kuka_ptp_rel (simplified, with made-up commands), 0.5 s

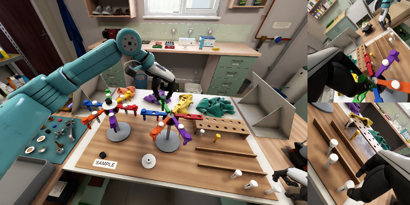R joints 86 105 -119 116 79 -19 -7, 316 -458 105, 1 1 -100, 95 30 1, 19, tips 15 24 124, 15 71 125, 6 44 74. L joints 87 25 -63 92 91 -77 -9, 484 24 357, -2 -2 -100, -28 96 -1, 8, tips 15 -30 125, 15 -63 125, 7 -44 66. Torso joints 365. Base. Head 8 41. Camera 133 12 630, 75 10 -65, 14 -99 0

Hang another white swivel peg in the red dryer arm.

R: PTP_REL {A1 0.04, A2 0.05, A3 0.01, A4 0.07, A5 -0.12, A6 -0.06, A7 0.11}
L: PTP_REL {A1 1.39, A2 -8.78, A3 -0.25, A4 -29.10, A5 -4.22, A6 3.01, A7 -10.66}
L: GRIP(0.0)
